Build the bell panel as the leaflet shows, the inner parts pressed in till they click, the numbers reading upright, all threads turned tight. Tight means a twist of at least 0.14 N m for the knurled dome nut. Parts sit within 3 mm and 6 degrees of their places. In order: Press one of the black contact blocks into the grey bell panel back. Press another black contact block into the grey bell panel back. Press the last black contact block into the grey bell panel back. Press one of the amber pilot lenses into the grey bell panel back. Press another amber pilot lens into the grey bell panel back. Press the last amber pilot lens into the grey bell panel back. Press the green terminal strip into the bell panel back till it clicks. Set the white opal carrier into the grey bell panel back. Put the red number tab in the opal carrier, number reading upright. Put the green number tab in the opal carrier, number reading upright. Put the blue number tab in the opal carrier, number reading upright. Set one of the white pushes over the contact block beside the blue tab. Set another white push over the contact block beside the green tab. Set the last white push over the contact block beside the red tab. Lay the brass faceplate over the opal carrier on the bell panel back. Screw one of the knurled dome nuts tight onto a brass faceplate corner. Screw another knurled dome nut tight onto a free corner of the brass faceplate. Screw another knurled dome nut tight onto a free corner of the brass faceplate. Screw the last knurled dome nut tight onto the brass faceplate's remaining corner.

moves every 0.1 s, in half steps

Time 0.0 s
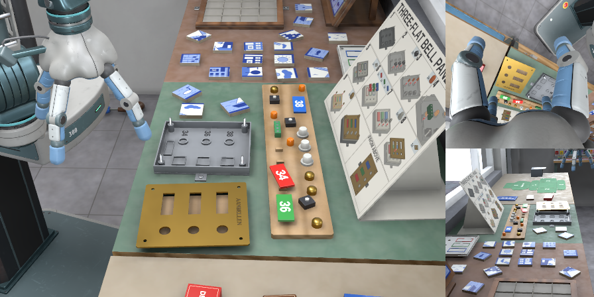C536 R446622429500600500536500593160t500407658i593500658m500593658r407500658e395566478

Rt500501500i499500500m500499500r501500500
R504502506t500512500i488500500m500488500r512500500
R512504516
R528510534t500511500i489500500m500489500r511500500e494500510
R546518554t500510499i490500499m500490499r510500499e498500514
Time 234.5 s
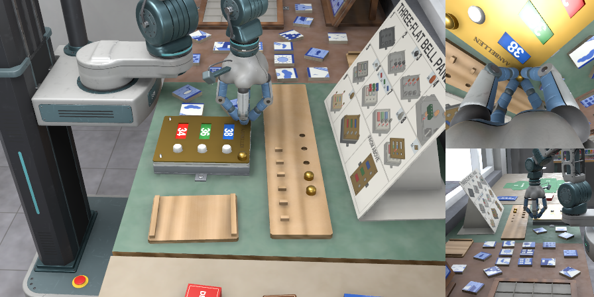C536 R509671507500600503520496598014t500484657i516500657m500517657r484500657e469566549

R500500502494614504500
R500500502496614502500
R500502500498612502500
R500500500500612500500
R500500500500612500500
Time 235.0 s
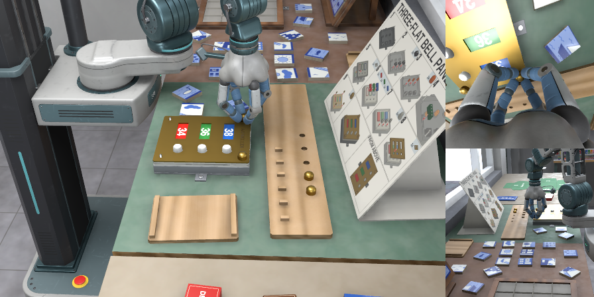C536 R509671507500600500595500532014t500484657i516500657m500517657r484500657e470566553

R500502500500612500500
R500502500500612500500
R500500500500612500500
R500500500500614500500
R500502500500614500500
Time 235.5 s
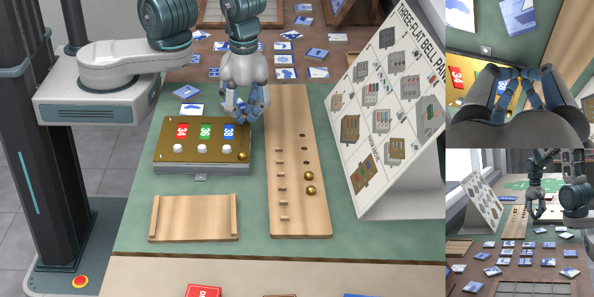C536 R509671507500600500575499434013t500484657i516500657m500517657r484500657e471567554

R500502498500612500500
R500502498500612500500
R500502498500614500500
R500502498500614500500
R500502498500612500500
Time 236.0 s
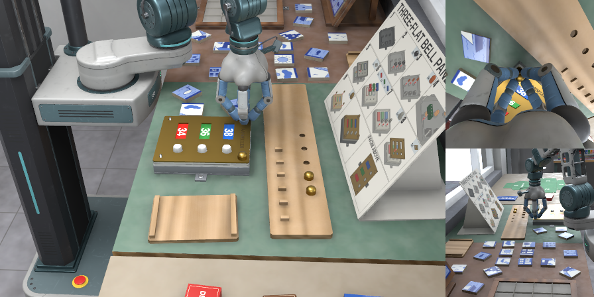C536 R509671507500600499481499402013t500484657i516500657m500517657r484500657e472567555

R498500498500612500500
R498502498500614500500
R498502498500614500500
R498502500500612500500
R498502500500612500500
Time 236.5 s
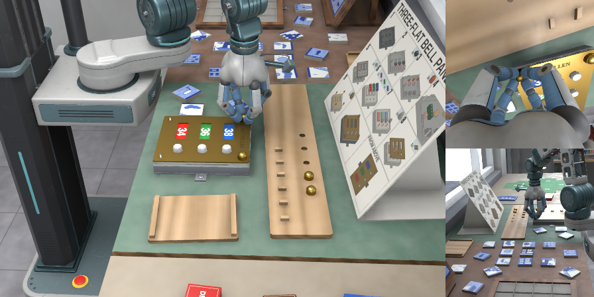C536 R509671507500600500406500467013t500484657i516500657m500516657r484500657e472567556

R498502500500614500500
R498502500500614500500
R498502500500606500500
R498502500500566500500
R498502500500524500500
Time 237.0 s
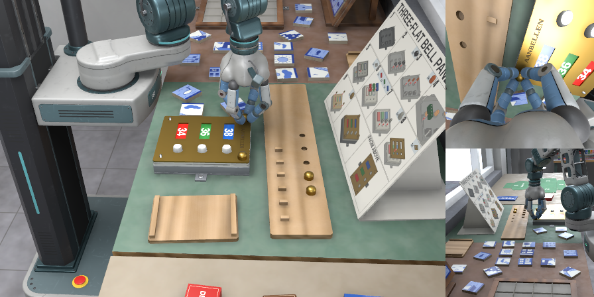C536 R509671507500600500416500554013t500484657i516500657m500516657r484500657e472568556

hold
hold
R498498500t500504498i491501496m500491496r509501495
R498494500t500501500i497500499m500497499r503500499
R498494500502488500500t500499500i501500500m500501500r499500500
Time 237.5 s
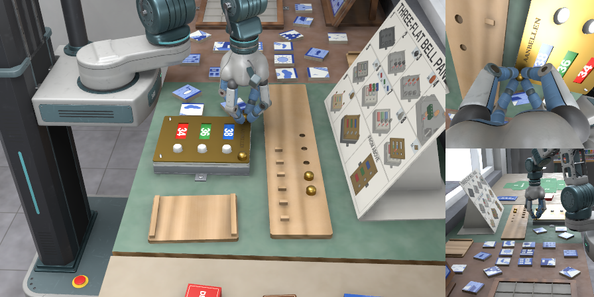C536 R509671507500600500417500555014t500483657i517500657m500517657r483500657e472568556

R498494500500470500500t500497500i503500500m500503500r497500500
R500498500500434500500i504500500m500504500r497500500
R500500500500402500500t500498500i503500500
R500500498500386500500i502500500r498500500
R500500500500382500500t500499500
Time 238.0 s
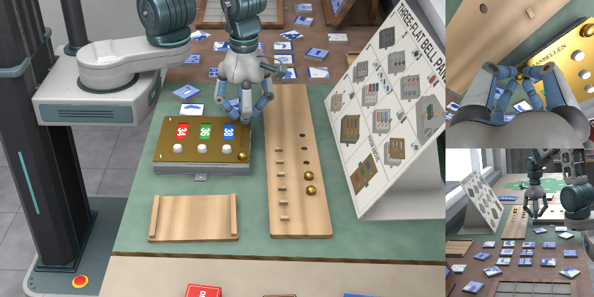C536 R509670507500600500402500482021t500481657i520500657m500520657r480500657e472567556

R500500500500382500500t500498500i501500500m500501500e502502502
R500500500500382500500r499500500
R500500502500382500500
R500500498500382500500
R500500498500382500500
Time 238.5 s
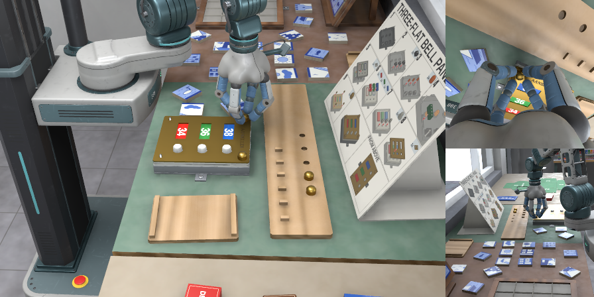C536 R508670507500600500471500404023t500479657i521500657m500521657r479500657e472567556

R500500500500382500500
R500500500500382500500
R500500500500382500500
R500500500500382500500
R500500500500382500500
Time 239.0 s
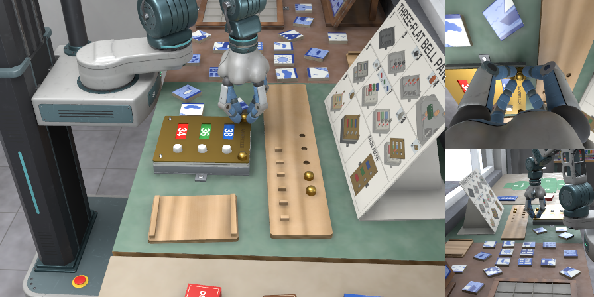C536 R509670507501600499572499431023t500479657i521500657m500521657r479500658e471567555

R500500500500382500500
R500500500500382500500
R500500500500384502500e502500498
R500500500500384502500
R500500502500382500500
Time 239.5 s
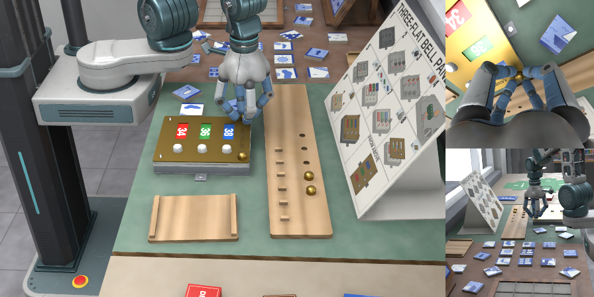C536 R509670507500600500595500532023t500479657i521500657m500521657r479500658e470566554

R500500498500382500500
R500498498500382500500
R500500502500382500500
R500500500500382500500
R500500500500382500500
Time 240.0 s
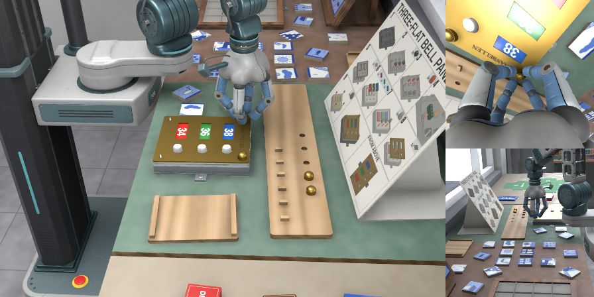C536 R509670507500600500515500599023t500479657i521500657m500521657r479500658e468566552

R500500500500382500500
R500502500500390500500e496500494
R500502500500432500500
R500500500500476500500
hold
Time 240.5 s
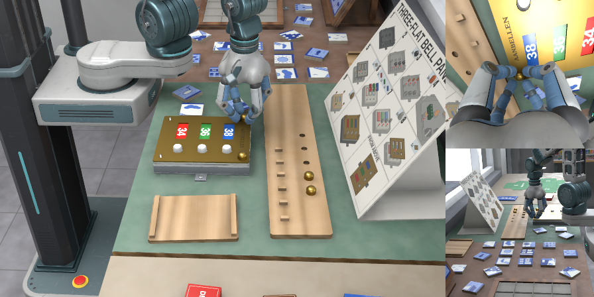C536 R509671507500600500453500588023t500479657i521500657m500521657r479500658e467566550

R500500500
Rt500504500i496500500m500496500r505500500
R500502500
R500504500i496500500m500496500r505500500
R500502500500510500500t500504500i495500500m500496500r501500500
R500502500500528500500t500499500i499500500m500499500r502500499
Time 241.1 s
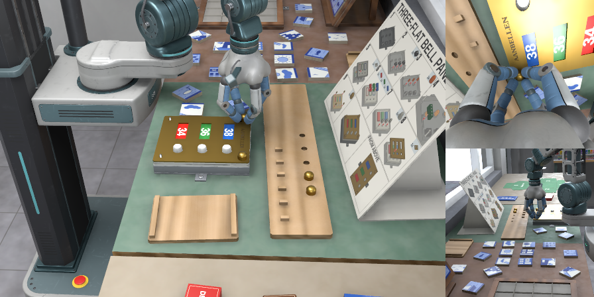C536 R509671507500600500456500590017t500482657i518500658m500518658r482500658e467566550

R500502500500566500500t500502499i495500498m500495498r507500497
R500502500500600500500t500505497i491500495m500491495r512500494
R500500500500616500500t500507497i489500494m500488494r513500494
R500500500500618500500i489500494m500489494
R500500500500618500500t500506497m500490495
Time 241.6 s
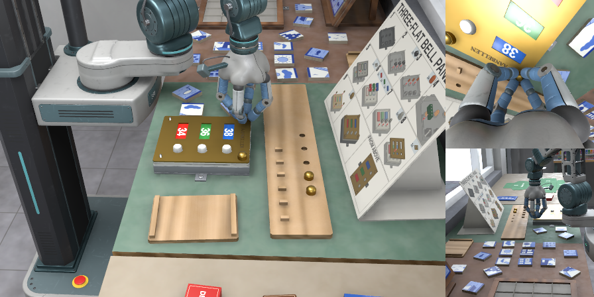C536 R509671507500600500539500592013t500484656i516500657m500516657r484500657e469566552

R500500500500618500500
R500502498500618500500
R500502498500618500500
R500500500500620500500
R498500500500620500500
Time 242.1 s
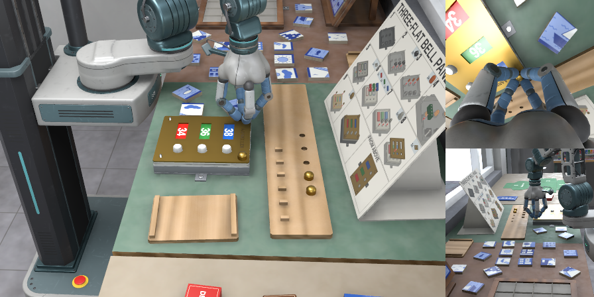C536 R509671507501600500600499507013t500484656i516500657m500516657r484500657e470566554

R498502500502618500500
R498502500502618500500
R500502500500618502500
R500502500500618502500
R498502500500618500500
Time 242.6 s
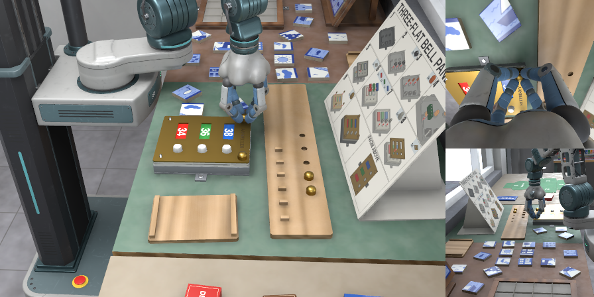C536 R509671507500600500551500414013t500484656i516500657m500516656r484500657e471567555

R498502500500618500500
R498502500500618500500
R498502500500620500500
R498502500500620500500
R500502500500618500500
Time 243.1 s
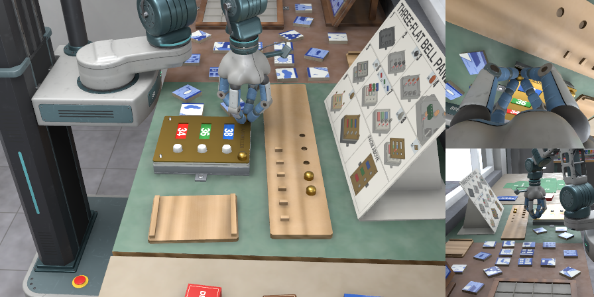C536 R509671507500600500447500415013t500484656i516500657m500516656r484500657e472567556

R500502500500618500500
R500502500500618500500
R498502500500618500500
R500502500500618500500
R500502500500618500500
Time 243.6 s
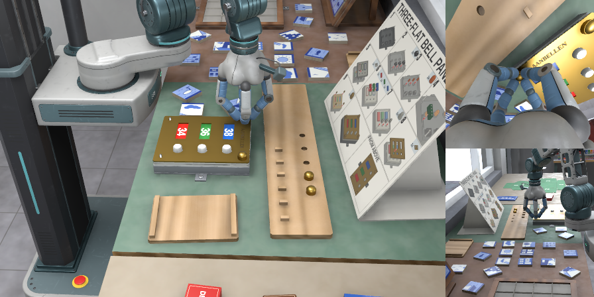C536 R509671507500600500400500508013t500484656i516500657m500516656r484500657e472568556

R500502500500610500500
R500502500500570500500
R500502500500526500500
hold
hold
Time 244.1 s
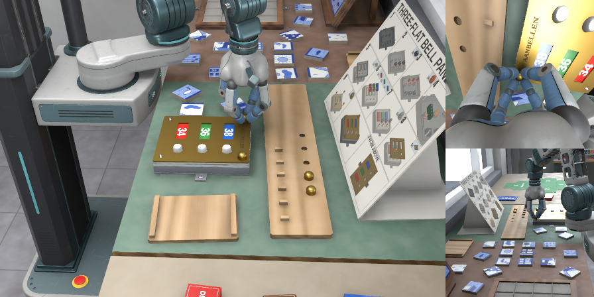C536 R509671507500600500419500558013t500484656i516500657m500516656r484500657e472568556

R500500500t500504499i492500496m500493497r509500496
Rt500501500i497500499m500498499r503500499
R500498500500488500500t500499500i501500500m500501500r499500500
R500496500500470500500t500497500i503500500m500503500r497500500
R500498500500434500500i503500500
R500500500500402500500m500502500
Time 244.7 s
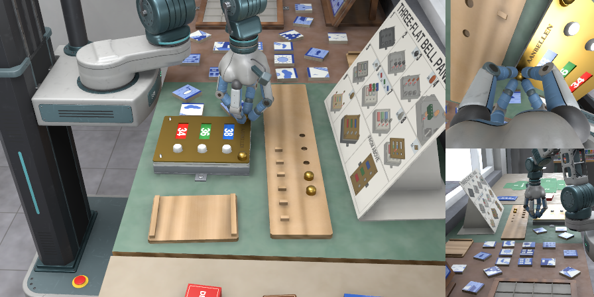C536 R509671507500600500404500527018t500481657i519500657m500518657r481500657e472568556

R500500500500386500500t500499500i503500500m500502500r497500500
R500500498500382500500t500498500m500503500
R500500500500380500500e502502504
R500500500500382500500t500498501i502500501m500502501
R500500502500382500500r499500500
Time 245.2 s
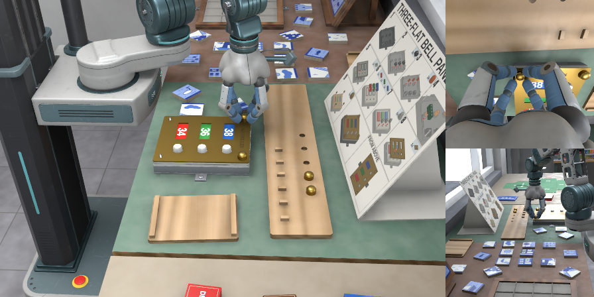C536 R509670507500600500432500427024t500479657i521500657m500522657r479500658e472568556

R500500498500382500500
R500500498500382500500
R500500500500382500500
R500500500500382500500
R500500500500380500500
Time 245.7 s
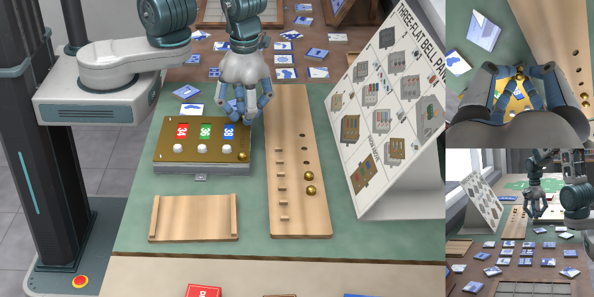C536 R509671507500600499534499406025t500478658i522500658m500522658r478500658e472567556

R498500500500382500500
R500500500502382500500
R500500500502382500500
R500500500500382500500
R500500500500382500500
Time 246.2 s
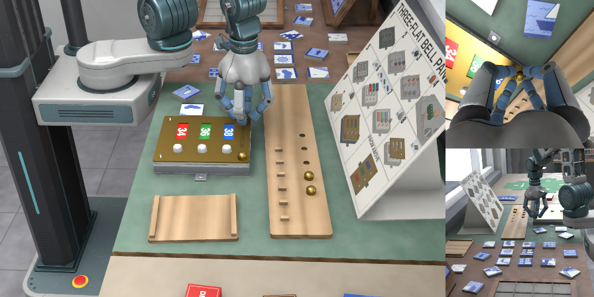C536 R509671507500600500599500488025t500478658i522500658m500522658r478500658e471566554

R500500500500382500500
R500500500500382500500
R500498500500382500500
R500500500500382500500e498500498
R500500500500382500500
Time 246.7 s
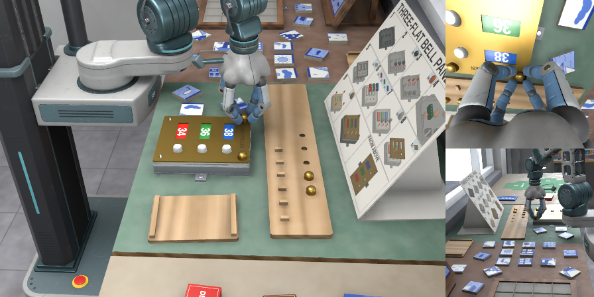C536 R509671507500600500556500583025t500478658i522500658m500522658r478500658e469566552

R500500502500382500500
R500500500500382500500
R500502498500382498500
R500502500500390498500
R500502500500430500500
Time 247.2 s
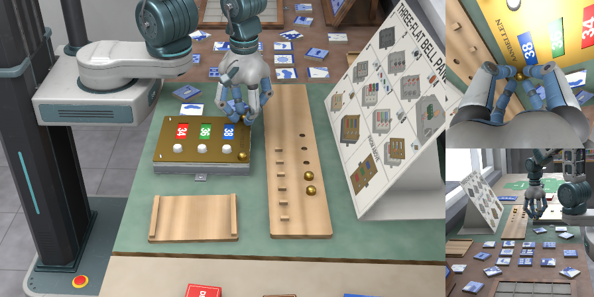C536 R509671507500600500458500591025t500478658i522500658m500522658r478500658e467566550

R500500500500474500500
hold
hold
R500502500t500505500i494500500m500494500r505500500
R500502500500502500500
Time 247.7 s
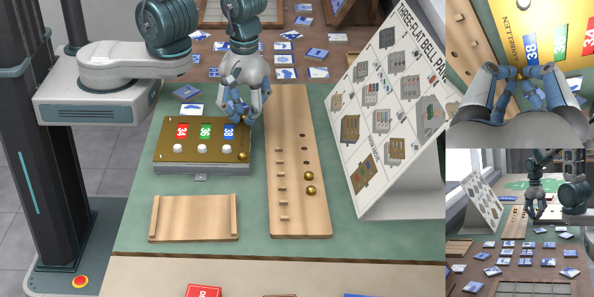C536 R509671507500600500454500589020t500480658i520500658m500520658r480500658e467566550

R500502500500512500500t500505500i494500500m500494500r505500500
R500500500500528500500t500501500i494500500r505500500
R500500500500564500500t500503499i495500498m500495498r504500498
R500502500500598500500t500506497i491500495m500490495r509500495
R500502500500614500500t500509495i488500492m500486492r513500492
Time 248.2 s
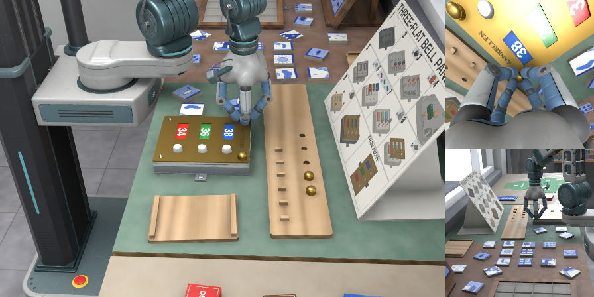C536 R509671507500600500507500600015t500483658i516500658m500517658r483500657e468566551

R500500500500618502500i488500493m500487493r512500493
R500500500500620502500i489500494
R500500498500618500500
R500500498500618500500t500507497r511500495
R500500498500618500500
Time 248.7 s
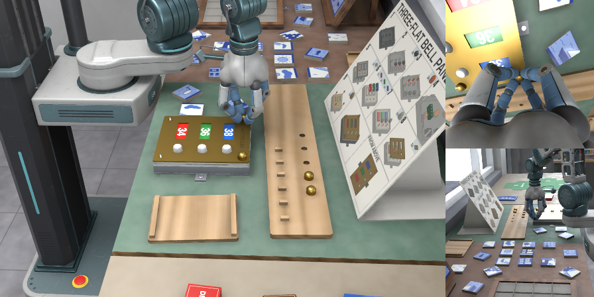C536 R509671507500600500592500539014t500484657i516500657m500516657r483500657e470566553

R500500498500618500500
R500500498500618500500
R500500498500618500500
R498500498500620500500
R498500498500620500500
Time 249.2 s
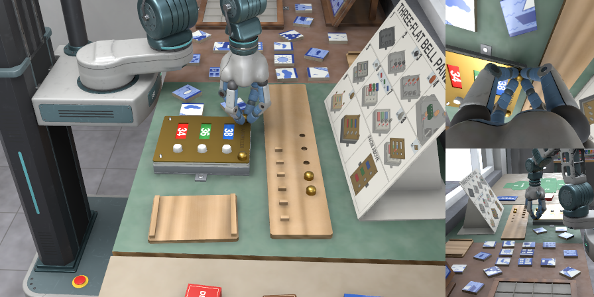C536 R509671507501600500577499436014t500484657i516500657m500516657r483500657e471567554

R498500500500618500500
R498500500500618500500
R498500500500618500500
R498500500502618500500
R498500500502618500500
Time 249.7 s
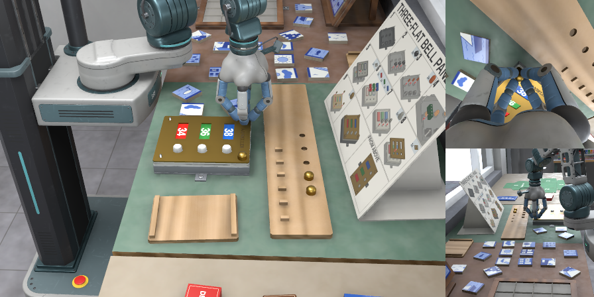C536 R509671507501600500478500402014t500483657i516500657m500516657r483500657e472567555

R498500500500618502500
R498500500500618502500
R498500500500618500500
R498500500500618500500
R498500500500620500500
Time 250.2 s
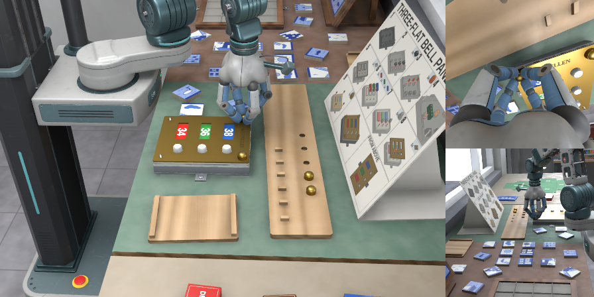C536 R509671507500600500403500475014t500483657i516500657m500516657r483500657e472567555

R498500500500620500500
R500500500500618500500
R500500500500610502500
R500500500500570502500
hold
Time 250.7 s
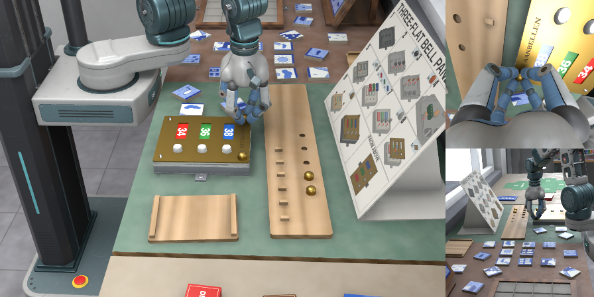C536 R509672507499600500418499557014t500483657i516500657m500516657r483500657e473568556

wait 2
R500498500t500504498i495500497m500494497r506500497
Rt500499500i499500500m500499500r499500500
R500496500500488500500t500498500i502500500m500502500r498500500
R500496500500472500500t500496500i504500500m500504500r496500500
R500498500500436498500
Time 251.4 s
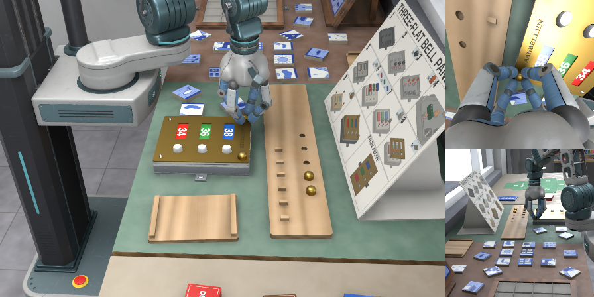C536 R509671507499600500413499549018t500481657i518500657m500518658r481500657e472568556

R500500500500402498500t500498500r499500500
R500498500500386500500i502500500m500502500r499500500
R500498500500382500500e502502504
R500500500500380500500t500499500
R500500500500382500500
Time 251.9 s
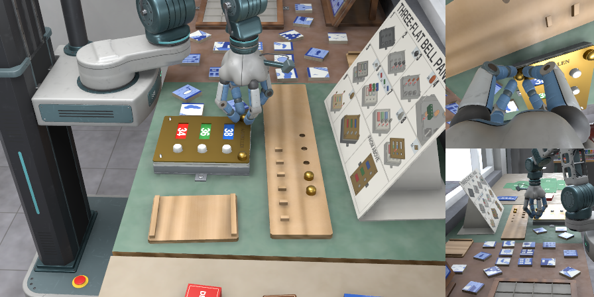C536 R509671507500600500412500452023t500479657i521500657m500521658r479500657e472568556

R500502498500382500500i501500500
R500500500500382500500
R500498500500382500500
R500500500500382500500
R500502500500382500500
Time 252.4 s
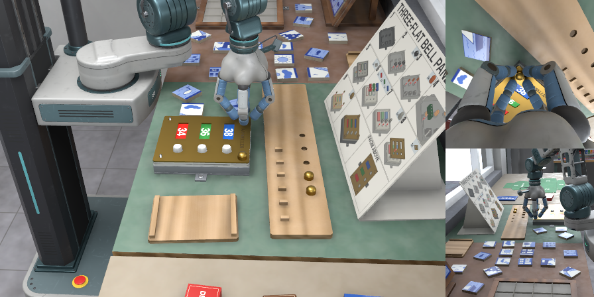C536 R509671507500600499503499400024t500478657i522500657m500521658r479500657e472567556

R500500500500382500500
R498500500500382500500
R500500500502382500500
R500500500502382500500
R500500500500382500500
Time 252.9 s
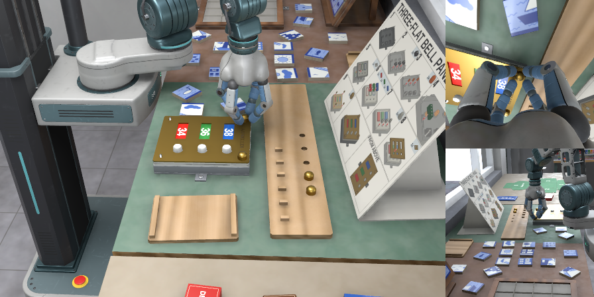C536 R509671507500600500590500457024t500478657i522500657m500521658r479500657e471566554

R500500500500382500500
R500500500500382500500
R500498500500382500500e500500500
R500498500500382500500
R500500502500382500500
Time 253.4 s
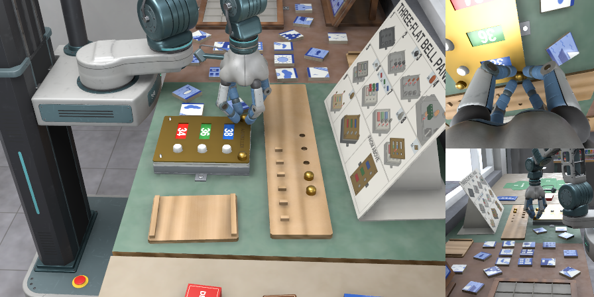C536 R509671507500600500580500560024t500478657i522500657m500521658r479500657e470566553

R500500498500382500500
R500500500500382500500
R500500502500382498500
R500502500500382498500
R500502498500390500500
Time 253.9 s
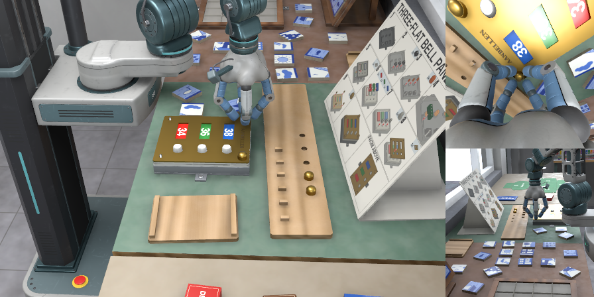C536 R509671507500600500483500598024t500478657i522500657m500521658r479500657e468566551

R500502500500430500500
hold
hold
hold
Rt500504500i496500500m500495500r504500500
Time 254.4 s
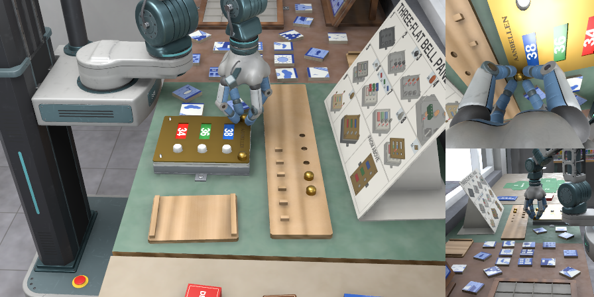C536 R509671507500600500454500589024t500478657i522500657m500521658r479500657e467566550

R500500500498502500500
R502500500498512500500t500504500i496500500m500495500r504500500
R502500500500528500500t500505500i496500500m500495500r502500500
R500500498500564500500t500499500i496500500m500500499r499500500
R500500500500598500500t500502499i496500498m500494497r504500498
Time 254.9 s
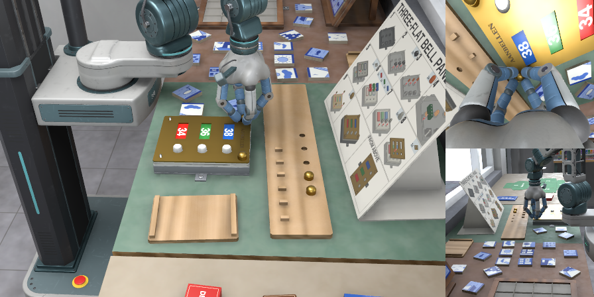C536 R509671507500600500487500599017t500482658i517500658m500518658r482500658e468566550

R500500500500614500500t500504497i493500496m500489494r509500496
R500500500500618500500t500508496i489500494m500486493r513500494
R500500498500620500500m500488494
R500500498500618500500t500504498i493500496m500491496r507500497
R500502500500618502500t500502499i495500497m500493497r504500498
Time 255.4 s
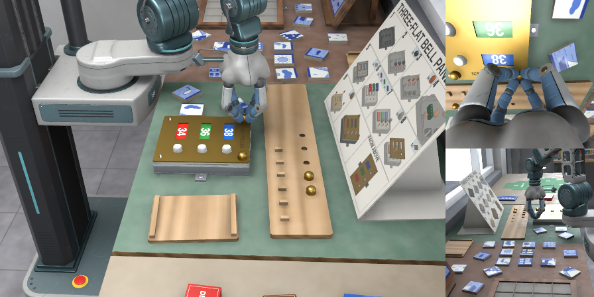C536 R509671507500600500582500558012t500484656i515500656m500516657r485500656e469566553

R500502500500618502500
R500502500500618500500i495500498
R500500500500618500500
R500500500500618500500
R500502500500618500500
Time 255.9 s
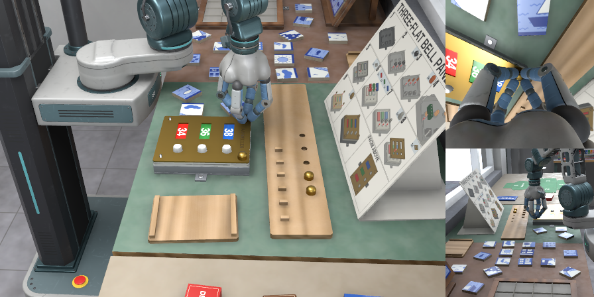C536 R509671507500600500589500454012t500484656i515500656m500515657r484500656e471566554

R498502500500618500500
R498502500500618500500
R500502500500620500500
R500502500500620500500
R500502500500618500500
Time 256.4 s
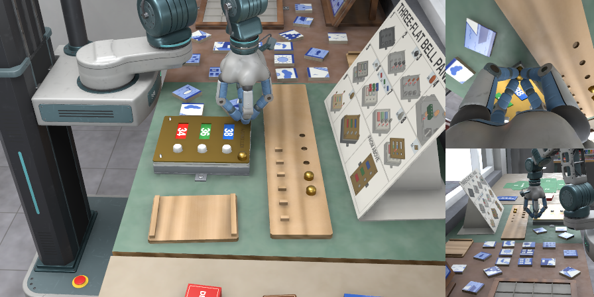C536 R509671507500600500499500400012t500484656i515500656m500515657r484500656e472567555

R500502500500618500500
R500502500500618500500
R500502500500618500500
R500502500500618500500
R500502500500618500500
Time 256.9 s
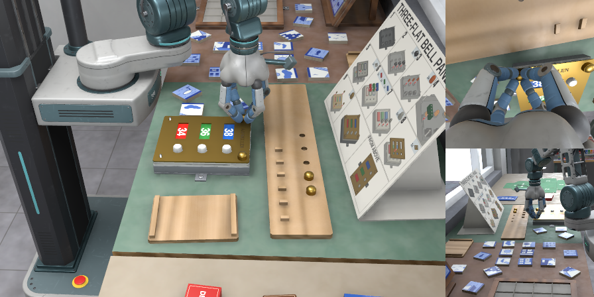C536 R509671507500600500411500455012t500484656i515500656m500515657r484500656e472567555

R500502500500618500500
R500500500500618500500
R500500500500618500500
R500502500500610500500
R502502500498570500500
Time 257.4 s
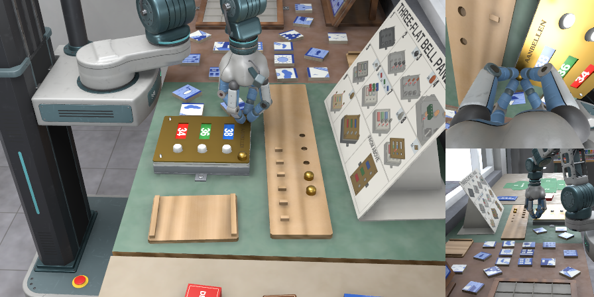C536 R509671507500600500415500553012t500484656i515500656m500515657r484500656e472568556

Ri496500498m501494497r506500497
R500502500500504500500
Rm501493497
Rm501493497
Rt500502499i497500498m501495497r504500498
R500500498t500501500i499500500m500498500r501500500
R500498500500496500500t500499500i501500500m500501500r499500500
